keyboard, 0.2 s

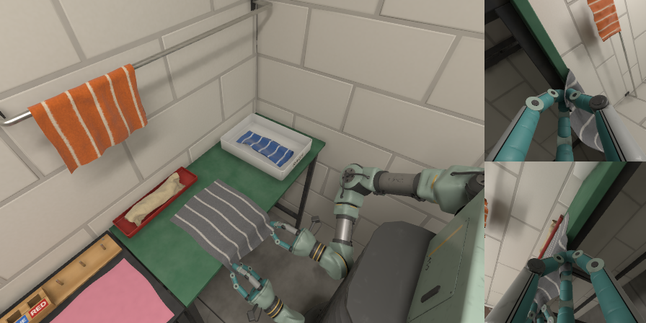R 88 816 475, -81 0 59, 0 100 0, 0, tips 0 -3 147, 6 4 148, -8 7 147. L -46 842 338, -71 -39 58, 30 -92 -25, 0, tips 0 8 148, 5 -4 148, -5 -5 148. Base. Camera 1625, -2 72 70, 100 3 0

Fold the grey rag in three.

R> z53 L> z53
